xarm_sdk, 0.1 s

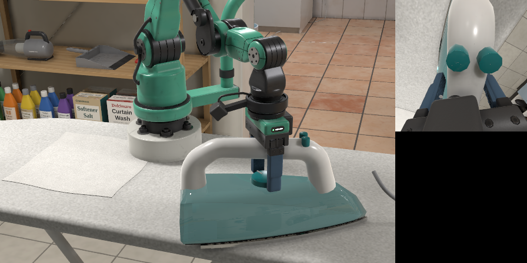R 329 27 968, 0 0 -100, 99 -16 0, 51. Camera 949 -359 1360, -83 38 -41, 43 90 -4
arm.set_servo_cartesian([329.1, 26.9, 967.6, 179.9, 0.2, 80.6])
arm.set_gripper_position(570)

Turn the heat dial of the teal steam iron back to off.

arm.set_servo_cartesian([329.1, 26.9, 967.6, 179.9, 0.2, 77.6])
arm.set_gripper_position(626)
